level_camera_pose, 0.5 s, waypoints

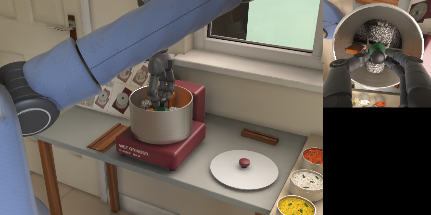R -16 660 1349, 1 100 -1, 42 0 91, 39, tips 0 -31 176, 15 30 178, -15 30 178. Base. Camera 867, -1 46 89, 100 2 0
R496665587501600499542500591039t500500500i500500500m500500500 B500500500

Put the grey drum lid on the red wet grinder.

R510654580501600499537501593046t500496501i500504501m500503500
